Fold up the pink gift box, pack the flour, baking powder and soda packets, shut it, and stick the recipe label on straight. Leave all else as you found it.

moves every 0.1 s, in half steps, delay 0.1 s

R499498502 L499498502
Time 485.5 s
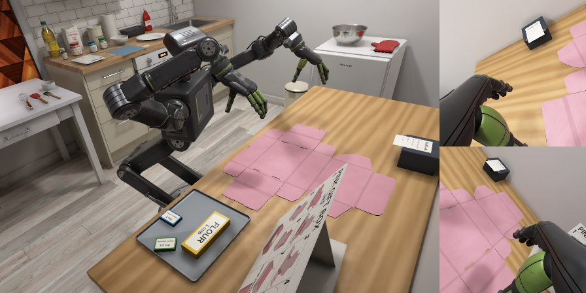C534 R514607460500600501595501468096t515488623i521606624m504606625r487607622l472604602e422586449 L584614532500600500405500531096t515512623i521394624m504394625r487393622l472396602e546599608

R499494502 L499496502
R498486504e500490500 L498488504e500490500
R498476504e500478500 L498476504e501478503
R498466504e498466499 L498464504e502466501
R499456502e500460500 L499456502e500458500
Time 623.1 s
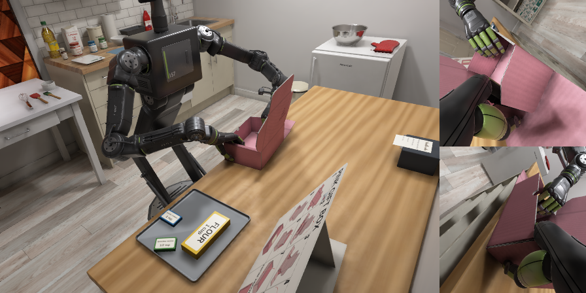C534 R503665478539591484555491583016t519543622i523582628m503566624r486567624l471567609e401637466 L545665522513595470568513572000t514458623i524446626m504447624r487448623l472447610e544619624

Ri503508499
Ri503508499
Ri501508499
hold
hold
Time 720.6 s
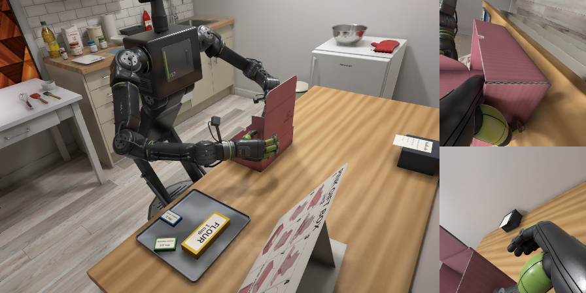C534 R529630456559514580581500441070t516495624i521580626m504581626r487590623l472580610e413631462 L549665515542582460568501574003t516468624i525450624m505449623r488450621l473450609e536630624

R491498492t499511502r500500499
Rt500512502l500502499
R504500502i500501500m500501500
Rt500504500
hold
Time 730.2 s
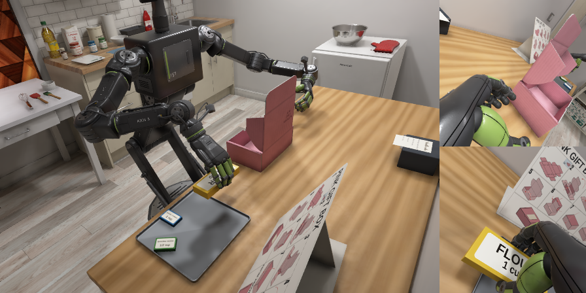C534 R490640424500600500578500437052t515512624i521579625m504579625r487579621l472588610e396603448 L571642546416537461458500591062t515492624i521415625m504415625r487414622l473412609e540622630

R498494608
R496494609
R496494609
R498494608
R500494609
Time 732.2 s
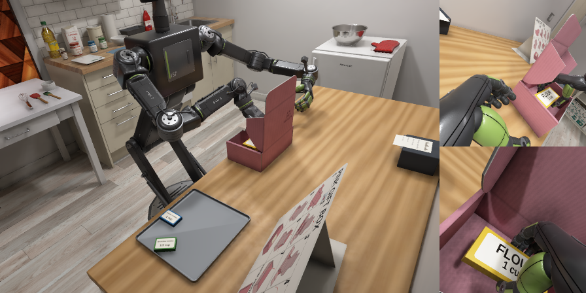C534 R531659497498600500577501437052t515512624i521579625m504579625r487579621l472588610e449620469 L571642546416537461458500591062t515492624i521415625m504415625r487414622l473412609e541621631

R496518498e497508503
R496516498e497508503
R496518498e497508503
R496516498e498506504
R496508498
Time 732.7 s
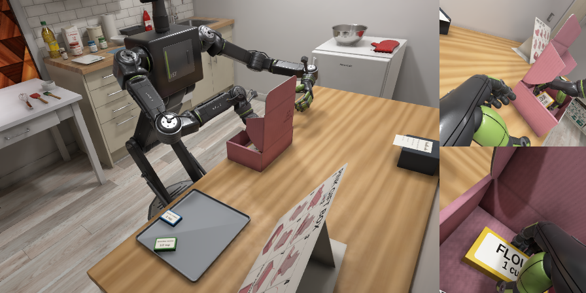C534 R531665497499600500577501437052t515512624i521579625m504579625r487579621l472588610e448623469 L571642546416537461458500591062t515492624i521415625m504415625r487414622l473412609e541621631

hold
R497498501
R497498501
hold
hold
R496498498
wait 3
R496496498t499514498i500492499m500496499r500498500
R496486498t499500500i500499500m500499500r500499500l500501500
R496448500t500498500i500502500m500502500r500502500l500502499
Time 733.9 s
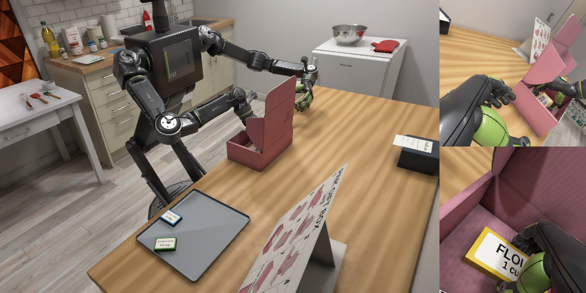C534 R531665497499600500577501437052t515512624i521579625m504579625r487579621l472588610e447623469 L571642546416537461458500591062t515492624i521415625m504415625r487414622l473412609e541621631

R494410504t500497500i500505500m500504500r500505500l500504499
R483394508t501494500i500510500m500509500r500509500l500507497e519456487
R465402511t500495500l500504499e511462485
R435434504t500497500i500505500l501500500e483480475
R408468495i500501500l500496502e454498466
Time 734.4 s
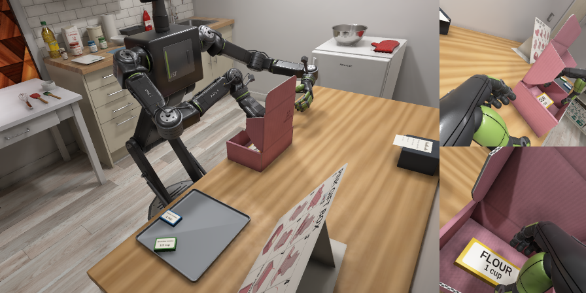C534 R527645498500600500577500437067t515505624i521588626m504587625r487587621l472594607e450615466 L571642546416537461458500591062t515492624i521415625m504415625r487414622l473412609e541621631

R396488478500496500500t500501500i500499500e427504457
R397496461499490502500e407500453
R403500447499486502500e388494451
R412500437502482501500e373484455
R418502429501476503500e358472460
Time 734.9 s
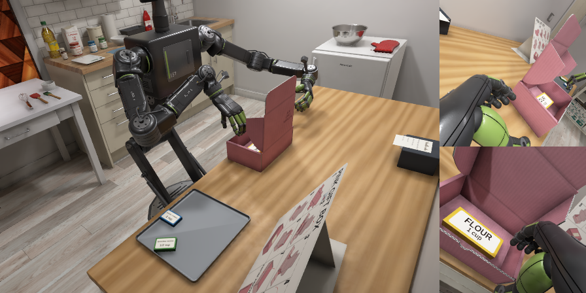C534 R502640491500600499581500442068t515505624i521588626m504588625r487588621l472590609e428614454 L571642546416537461458500591062t515492624i521415625m504415625r487414622l473412609e541621631

R424502425499472502500
R436502426500468500500
R448504429500464500500
R457504429500464500500
R461502430500464500500
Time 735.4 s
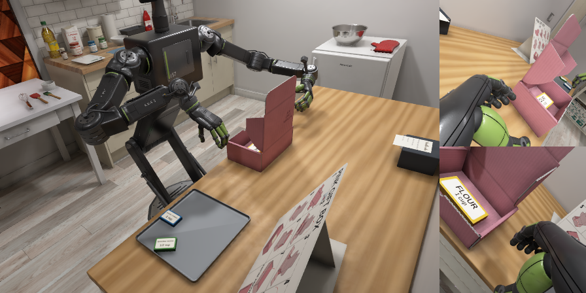C534 R484641471499600500594501466068t515505624i521588626m504588625r487588621l472590609e391604449 L571642546416537461458500591062t515492624i521415625m504415625r487414622l473412609e541621630

R460502432500462500500
R461502430500462500500
R461502430500464500500
R460504432500464500500
R462504433498462499500
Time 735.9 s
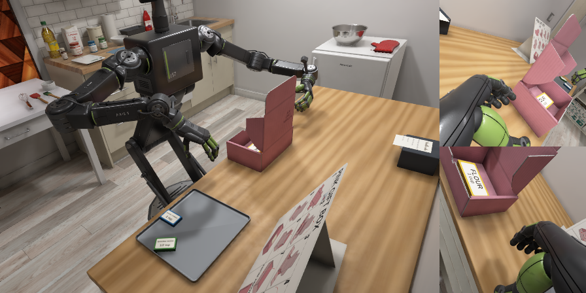C534 R473643452499600500600501500068t515505624i521588626m504588625r487588621l472590609e374594452 L571642546416537461458500591062t515492624i521415625m504415625r487414622l473412609e541621630

R462504433498462499500
R462502433500462500500
R461502435500462500500
R461504435499462502500
R462504433497462501500
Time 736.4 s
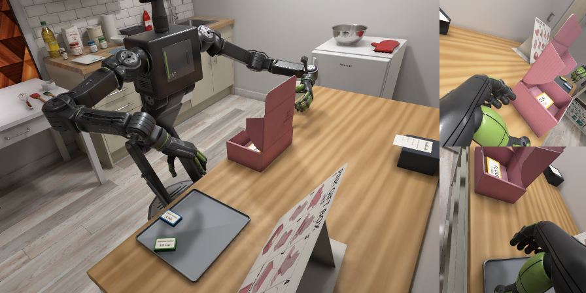C534 R463644434500600500594500534068t515505624i521588626m504588625r487588621l472590609e373594452 L571642546416537461458500591062t515492624i521415625m504415625r487414622l473412609e541621630

R464502434498462499500
R462502433500464500500e548510484
R462504433499464502500
R462504433497462501500
R462504437497464501500
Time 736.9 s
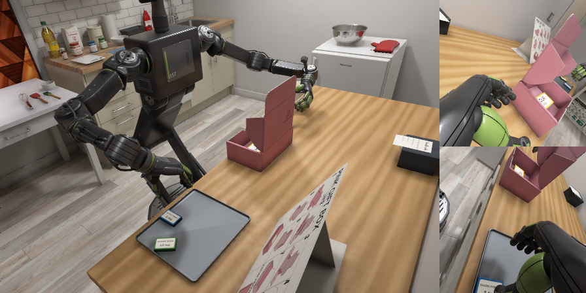C534 R453645415501600500577499564068t515505624i521588626m504588625r487588621l472590609e384597449 L571642546416537461458500591062t515492624i521415625m504415625r487414622l473412609e541621630

R465504441499466502500
R478502462499478502500
R492498488
R496498500497498503500
hold
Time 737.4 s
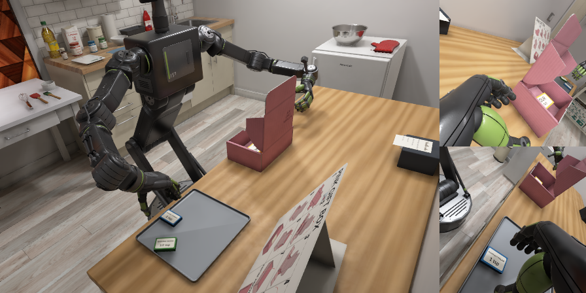C534 R446646403501600501560499580068t515505624i521588626m504588625r487588621l472590609e400597446 L571642546416537461458500591062t515492624i521415625m504415625r487414622l473412609e541621630

Rt500503500i500497500m500497500r500497500l500498500
R505518509t500507500m500498500
R513540519t500502500i500499500m500498500l500499500
R517552527500502500500t500509500i500496500m500497500
R517554527t500499500i500499500m500499500
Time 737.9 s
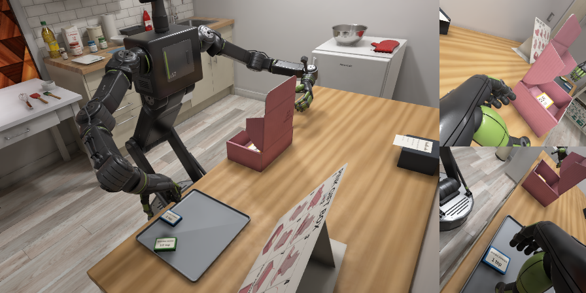C534 R447651404500600500559500580061t515510624i521586626m504586625r487586621l473585610e399599446 L571642546416537461458500591062t515492624i521415625m504415625r487414622l473412609e541621630

R511548520
R505538509
R499532502
R499530502i500501500
R499520502
